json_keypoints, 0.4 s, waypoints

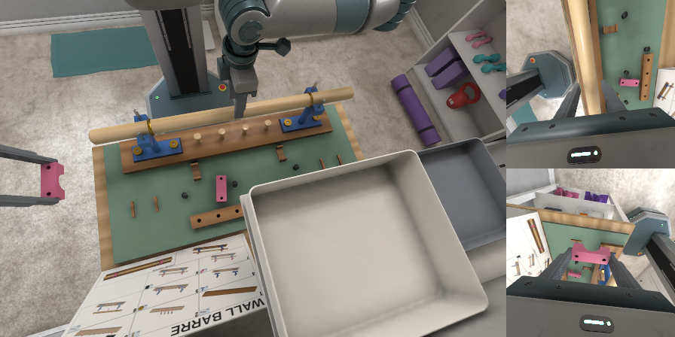R 605 -346 207, 0 40 -92, -100 0 0, 86. L 500 120 229, 1 -1 -100, 100 1 1, 51. Base. Camera 838 16 772, -27 18 -95, 25 96 11
{"right": {"points": [605.2, -394.2, 316.5, 658.3, -345.8, 206.7, 552.5, -346.0, 206.4]}, "left": {"points": [498.8, 120.9, 348.6, 535.0, 120.1, 228.8, 464.1, 119.6, 228.4]}, "base": [0.0, 0.0, 0.000]}

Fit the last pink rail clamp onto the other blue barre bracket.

{"right": {"points": [545.0, -274.9, 373.6, 592.3, -225.6, 264.0, 496.8, -226.0, 264.2]}, "left": {"points": [554.0, 105.6, 360.7, 590.0, 110.3, 240.9, 523.0, 87.0, 240.9]}}
